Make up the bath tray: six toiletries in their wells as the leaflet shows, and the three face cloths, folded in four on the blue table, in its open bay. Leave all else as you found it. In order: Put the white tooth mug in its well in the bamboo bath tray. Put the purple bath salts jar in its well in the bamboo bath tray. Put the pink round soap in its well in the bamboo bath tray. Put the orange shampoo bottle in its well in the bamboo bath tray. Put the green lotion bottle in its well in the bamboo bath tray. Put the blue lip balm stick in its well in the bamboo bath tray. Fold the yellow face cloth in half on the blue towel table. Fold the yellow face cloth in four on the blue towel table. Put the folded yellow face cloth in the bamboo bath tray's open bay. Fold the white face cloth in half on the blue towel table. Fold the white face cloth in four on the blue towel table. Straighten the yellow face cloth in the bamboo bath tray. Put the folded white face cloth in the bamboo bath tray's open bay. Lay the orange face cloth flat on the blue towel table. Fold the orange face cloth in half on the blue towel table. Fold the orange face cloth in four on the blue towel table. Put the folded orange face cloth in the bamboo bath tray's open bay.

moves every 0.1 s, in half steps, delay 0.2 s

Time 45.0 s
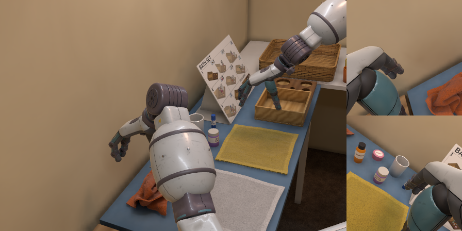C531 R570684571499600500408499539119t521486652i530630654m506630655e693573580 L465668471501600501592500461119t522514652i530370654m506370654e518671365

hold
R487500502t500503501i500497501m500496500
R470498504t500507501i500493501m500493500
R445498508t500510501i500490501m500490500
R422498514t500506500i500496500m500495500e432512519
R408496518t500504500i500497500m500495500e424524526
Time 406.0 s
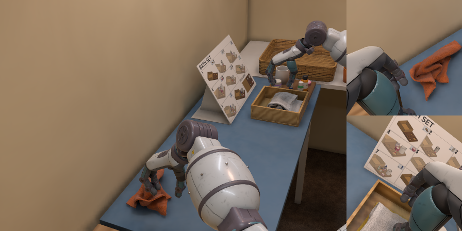C531 R602688620497600502410496544043t522527653i530589655m506590654e727673570 L482691462501600500592499461052t521478653i530406655m506406655e545652343

R490532517514504528500t500502500i500497500
R491532516514504528500t500497501i500502501
R490536513514502524500i500501500
R491542511512500520500
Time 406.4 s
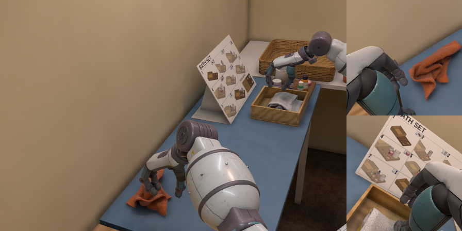C531 R599693623479597510413477544038t521529653i530587655m506588654e729684558 L482691462501600500592499461052t521478653i530406655m506406655e545652343

R493540508509500517500
R497530505507500513500
R499514502505500507500
R500504500
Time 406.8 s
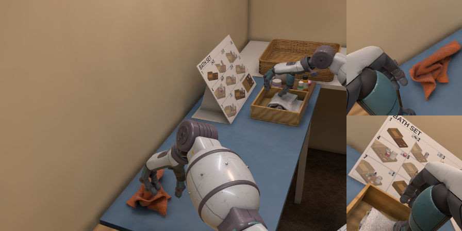C531 R597700625469594516416465543040t521528653i530588654m506588654e730689551 L482691462501600500592499461052t521478653i530406655m506406655e545652343

hold
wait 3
R500502500
R500508500
R500512500
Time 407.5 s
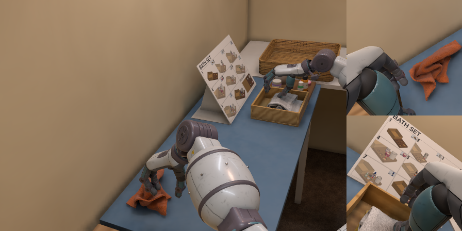C531 R597701625467593517417463542040t521528653i530588654m506588654e730691548 L482691462501600500592499461052t521478653i530406655m506406655e545652343

R500514500
R498512499
R500512500
R500512500
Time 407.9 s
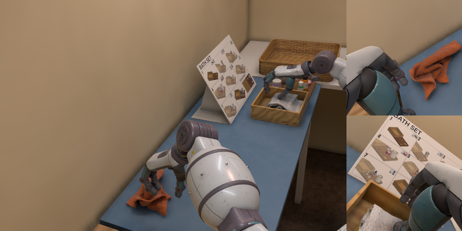C531 R597703625467593517417463542040t521528653i530588654m506588654e730691548 L482691462501600500592499461052t521478653i530406655m506406655e545652343

R500514500
R500514500
R500512500
R500512500
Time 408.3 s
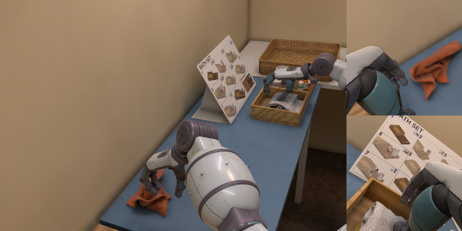C531 R596706625467593517417463542040t521528653i530588654m506588654e730692547 L482691462501600500592499461052t521478653i530406655m506406655e545652343

R500514500
R500514500
R500514500
R500514500t500499500
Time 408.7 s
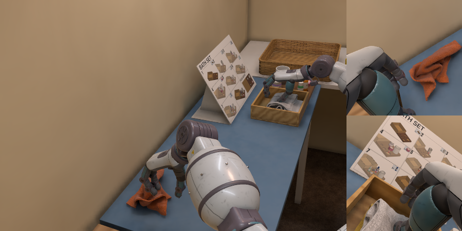C531 R596708625467593517417463542040t521528653i530588654m506588654e730692546 L482691462501600500592499461052t521478653i530406655m506406655e545652343

R500500500
R500494500
Rt500497500
Rt500497500
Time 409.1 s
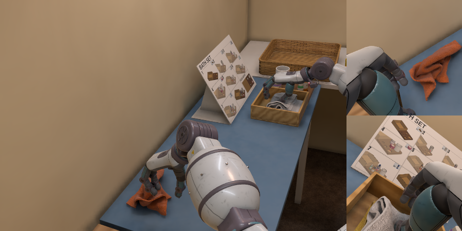C531 R596709625467593517417463542038t521530653i530588654m506588654e730692546 L482691462501600500592499461052t521478653i530406655m506406655e545652343

Rt500496500
hold
Rt500495500i500502500m500502500
R500498500497500496500t500492500i500505500m500505500
R500494500493500492500t501491501
R499490502491500483500t501492501
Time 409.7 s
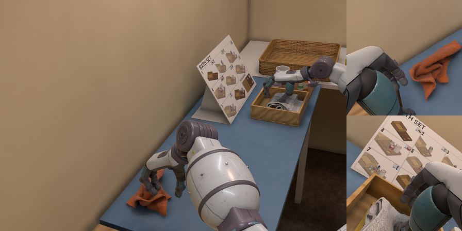C531 R597709625467593517417463542042t521527653i530589654m506589654e730692547 L482691462501600500592499461052t521478653i530406655m506406655e545652343

R499490502489500478500
R497492501487500474500
R499498502485500473500t500499500
R499502502487500474500t500501500
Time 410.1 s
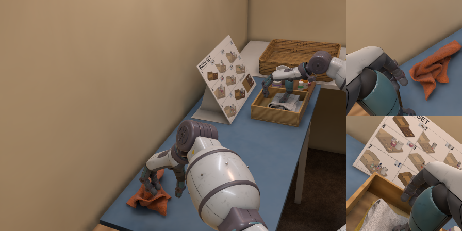C531 R597707625479597511413476544054t522519654i530593654m506593654e727687556 L482691462501600500592499461052t521478653i530406655m506406655e545652343

R499508502487500474500t500502500
R500510500487500474500t500503500
R499510502485500473500t500503500
R499510502488500477500
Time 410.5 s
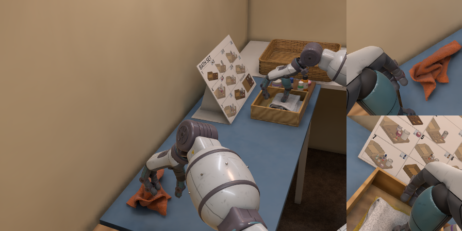C531 R598708625496600501411496545052t522520653i530593654m506593654e722680566 L482691462501600500592499461052t521478653i530406655m506406655e545652343

R499508502492500482500t500502500
hold
R500500500497500496500
hold
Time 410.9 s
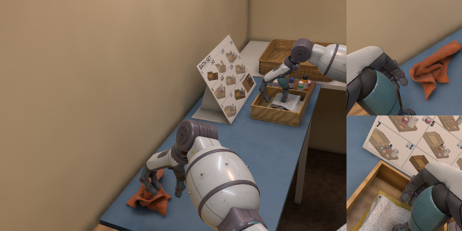C531 R598710625511599494412513545049t522523653i530593654m506593654e718675572 L482691462501600500592499461052t521478653i530406655m506406655e545652343

Rt499499499
Rt499499500
R503502499
R504500497t500499500
R506500497
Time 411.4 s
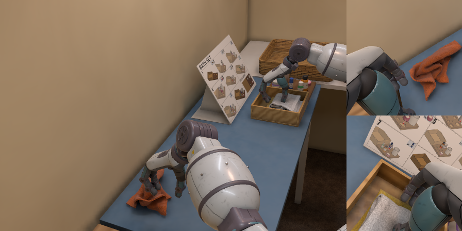C531 R598710625512599493412514545049t521523653i530593654m506593654e717675573 L482691462501600500592499461052t521478653i530406655m506406655e545652343

R506500497e503506495
R508500498e504506493
R506500497
R505498498
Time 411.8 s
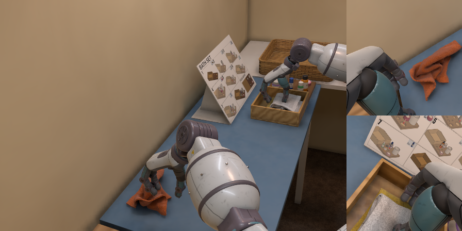C531 R600710624512599493412514545050t521523653i530593654m506593654e718676571 L482691462501600500592499461052t521478653i530406655m506406655e545652343

hold
hold
hold
Rt500502500i500498500m500497500
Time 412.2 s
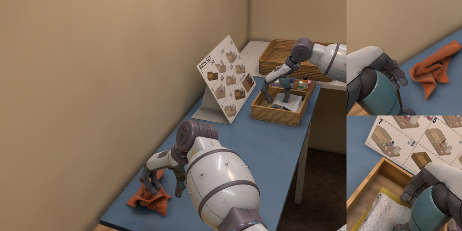C531 R600710624512599493412514545050t521523653i530593654m506593654e719676571 L482691462501600500592499461052t521478653i530406655m506406655e545652343

Rt500504500i500495500m500495500
Rt500504500
Rt500504500i500495500m500495500
Rt500503500i500495500m500495500
Rt500503500m500495500
Rt500504500i500495500m500495500
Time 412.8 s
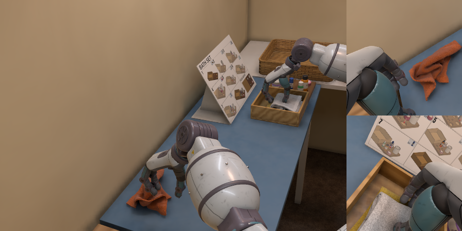C531 R600710624512599493412514545039t521527653i530587654m506587654e719676571 L482691462501600500592499461052t521478653i530406655m506406655e545652343

Rt500504500i500495500m500495500
Rt500504500i500495500m500495500
Rt500504500i500495500m500495500
Rt500504500i500495500m500495500
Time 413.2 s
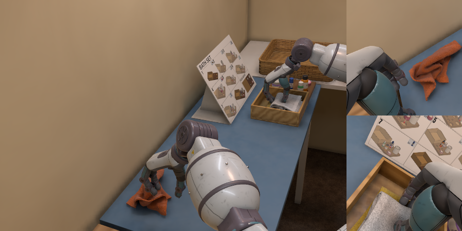C531 R600710624512599493412514545029t522531653i530581655m506580654e719676571 L482691462501600500592499461052t521478653i530406655m506406655e545652343

Rt500504500i500495500m500495500
Rt500505500i500495500m500495500
Rt500505500i500495500m500495500
Rt500505500i500495500m500495500
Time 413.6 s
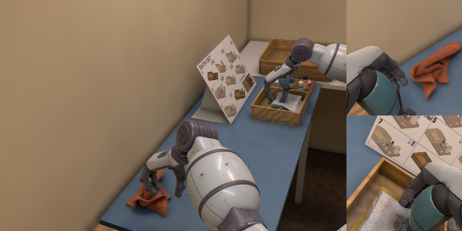C531 R600710624512599493412514545019t522535653i530575655m506574655e719676571 L482691462501600500592499461052t521478653i530406655m506406655e545652343

Rt500505500i500494500m500495500
Rt500506500i500494500m500494500
Rt500507499i500493499m500494499
Rt500503499i500492499m500494499
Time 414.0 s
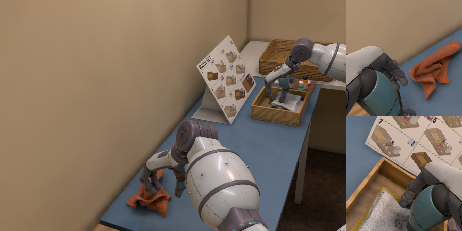C531 R600710624512599493412514545010t522539654i530570655m506569655e719676571 L482691462501600500592499461052t521478653i530406655m506406655e545652343

Rt500506499m500498499
Rt501516496i500490496m500495498
Rt502526492i499485493m500493496
R503500499t503531490i499482492m500490495
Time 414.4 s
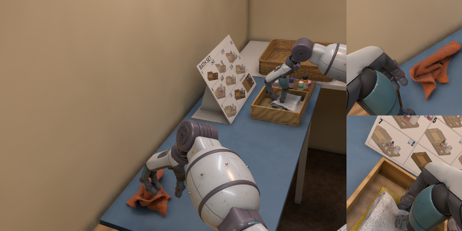C531 R600710624512599493412514545008t521538654i530566656m506565655e719676571 L482691462501600500592499461052t521478653i530406655m506406655e545652343

Ri499483493
hold
hold
Ri498483493
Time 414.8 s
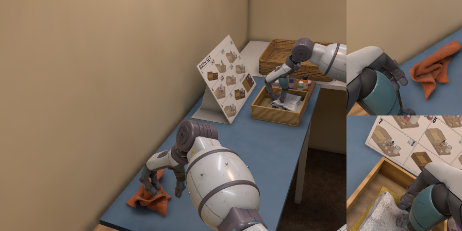C531 R601710624512599493412514545003t520541654i531565655m505565655e719676571 L482691462501600500592499461052t521478653i530406655m506406655e545652343

hold
R503500499502500501500
R503498499503500504500i500482493
R503496499503500506500
R503494499503500506500
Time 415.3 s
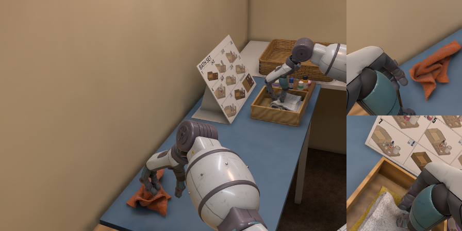C531 R601710624511599494412512545003t520541654i528565655m505565655e720676570 L482691462501600500592499461052t521478653i530406655m506406655e545652343

R503496499503500506500t504529490
R503496499503500506500m502490496
R501496498502500508500
R501494498502500508500
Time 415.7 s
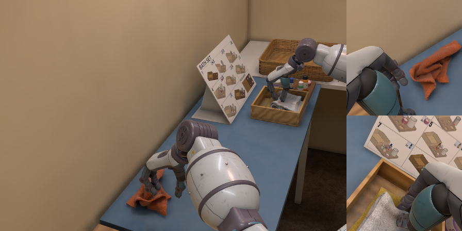C531 R601709624506600496411507546003t520541654i529564655m505565655e722678568 L482691462501600500592499461052t521478653i530406655m506406655e545652343

R503494499502500508500
R503496499503500506500
R503498499503500506500
hold
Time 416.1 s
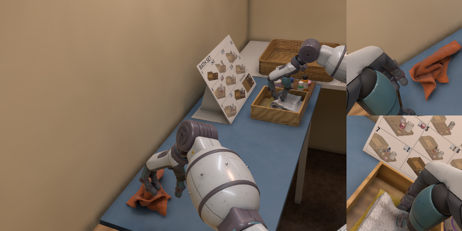C531 R601708624501600498411502546003t520541654i529564655m506564655e724680565 L482691462501600500592499461052t521478653i530406655m506406655e545652343

hold
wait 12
R500496500502500501500
R501492498503500504500
R503486499503500506500
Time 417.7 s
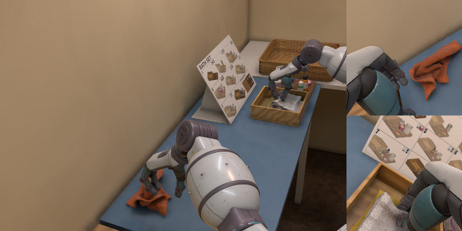C531 R602707624499600499411500546003t520541654i529564655m506564655e725680564 L482691462501600500592499461052t521478653i530406655m506406655e545652343

R504484497505498507500
R505482498505498507500i500482492
R505482498505500507500t504529490
R504484497506500510500
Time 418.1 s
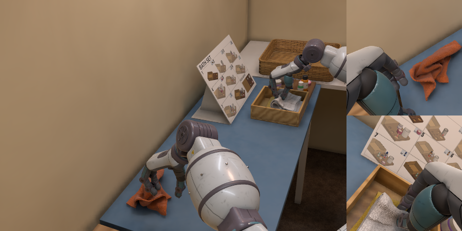C531 R602705623495600502411495545003t520541654i529565655m506565656e727681562 L482691462501600500592499461052t521478653i530406655m506406655e545652343

R506484497506500510500
R509484496506500510500
R509482496506500510500
R509486496505500512500
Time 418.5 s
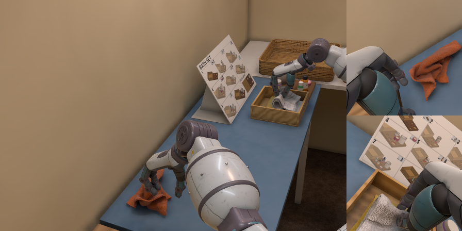C531 R603701623489599506411487545003t520541654i530565655m506565656e730683559 L482691462501600500592499461052t521478653i530406655m506406655e545652343

R509486496505500512500
R509488496506500510500
R506492497503500506500
R503496499503500504500
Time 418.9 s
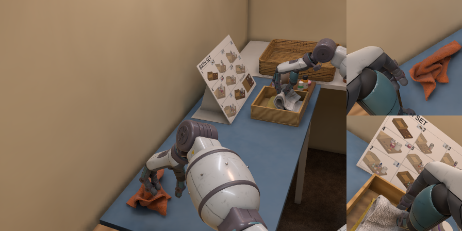C531 R604698622481598510413479544003t520542654i530565655m506565656e733685554 L482691462501600500592499461052t521478653i530406655m506406655e545652343

hold
R500500500
hold
hold
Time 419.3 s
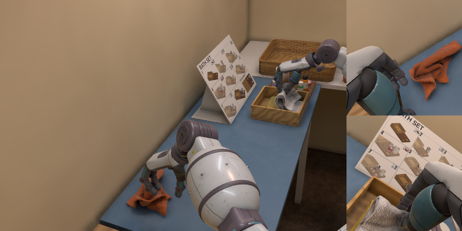C531 R605697622479597511413476544003t520542654i530565655m506565656e734686553 L482691462501600500592499461052t521478653i530406655m506406655e545652343

R497502501499500497500
R494504503496500495500
R488508505495500493500
R486510508494500490500
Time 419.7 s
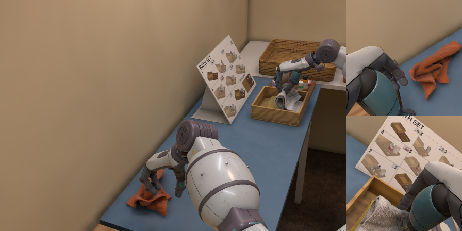C531 R604697622480597510413478544003t520542654i530565655m506565656e733685554 L482691462501600500592499461052t521478653i530406655m506406655e545652343

R486512508493500487500
R484510507493500487500
R485510506493500487500
R485510506493500487500
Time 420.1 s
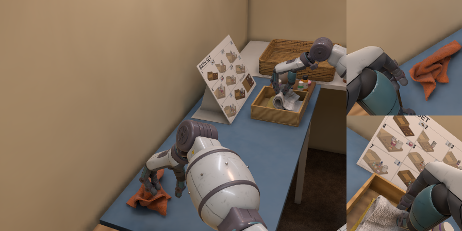C531 R602699624487599506412485545003t520542654i530565655m506565656e730683559 L482691462501600500592499461052t521478653i530406655m506406655e545652343

R485510506493500487500
R486512508493500484500
R487512507493500484500
R487512507493500484500
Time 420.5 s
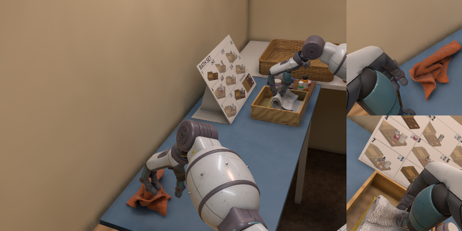C531 R600702624496600502411496545003t520541654i530564655m506565656e726679565 L482691462501600500592499461052t521478653i530406655m506406655e545652343

R487514507492500486500
R487512507492500486500
R490510506493500487500
R494508503496500491500
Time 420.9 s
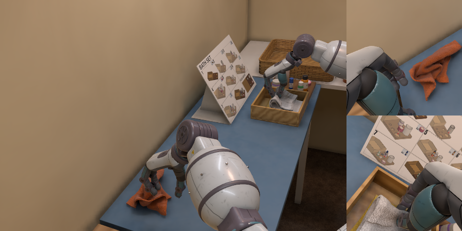C531 R597705626508600496411509545003t520541654i530564655m506564656e718674573 L482691462501600500592499461052t521478653i530406655m506406655e545652343

R497504501498500495500
hold
hold
hold
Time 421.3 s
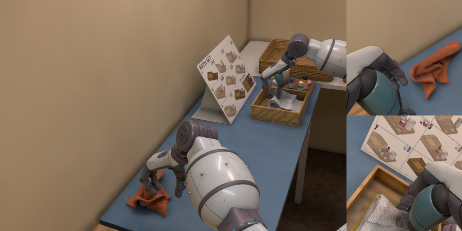C531 R597706626513599494412514545003t520541654i530564655m506564655e716673575 L482691462501600500592499461052t521478653i530406655m506406655e545652343

hold
Rt504526491i499486494m500493495
Rt502510496i500503499m500506498
Rt501491499i500517501m500518500
Rt501483500i500521501m501524501
Rt501481500i500519499m501520499
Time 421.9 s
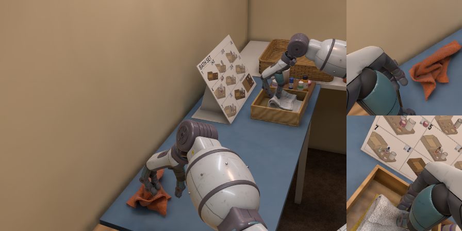C531 R597706626513599494412514545006t520542653i530568655m505569654e716673575 L482691462501600500592499461052t521478653i530406655m506406655e545652343

Rt501490500i500513499m500510499
Rt500498500i500506499m500502500
Rt500501500i500502500
Rm500499500
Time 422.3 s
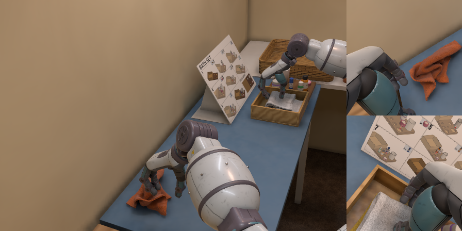C531 R597706626513599494412514545045t521525653i530589655m506591654e716673575 L482691462501600500592499461052t521478653i530406655m506406655e545652343

Ri500499500
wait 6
R500498500
hold
hold
hold
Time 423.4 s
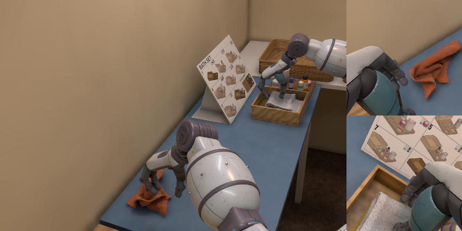C531 R597705626513599494412514545044t521526653i530590655m506590654e716673575 L482691462501600500592499461052t521478653i530406655m506406655e545652343

R500500500502500505500
R503500499505500512500
R506502497509500521500
R509502496513500526500
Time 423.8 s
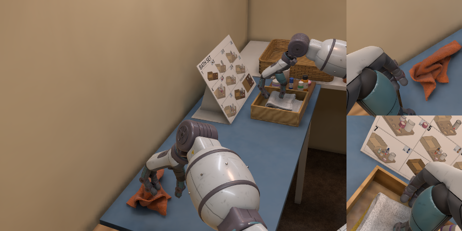C531 R597705626509599495411510545044t521526653i530590655m506590654e717674574 L482691462501600500592499461052t521478653i530406655m506406655e545652343

R512504495516500529500
R512504495516500529500
R512508495514500528500
R511512497513500526500
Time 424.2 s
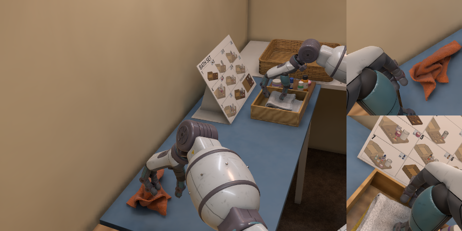C531 R598706626490599505411489545044t521526653i530590655m506590654e726682563 L482691462501600500592499461052t521478653i530406655m506406655e545652343

R508514498510500519500
R505514498508500514500
R506512497506500510500
R511510497503500506500
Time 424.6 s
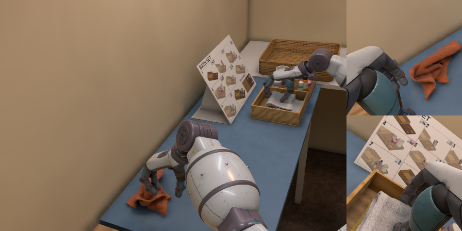C531 R599708625476596512414473543044t521526653i530590655m506590654e731688553 L482691462501600500592499461052t521478653i530406655m506406655e545652343

R513506493502500505500
R513502493501500503500
R513502493
R512500495
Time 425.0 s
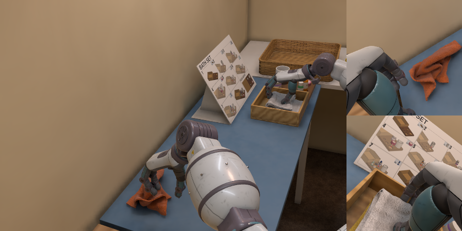C531 R600709625472595514415469543043t521526653i530590655m506590654e733689549 L482691462501600500592499461052t521478653i530406655m506406655e545652343

R510502494
R506500497t500499500
R504500497
Rt500498500
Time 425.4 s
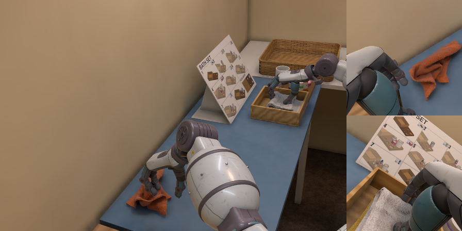C531 R603709623472595514415469543043t521527653i530590655m506590654e735689547 L482691462501600500592499461052t521478653i530406655m506406655e545652343

hold
hold
R503498499503500504500
R505494498505500507500t500498501
R508494498507500513500
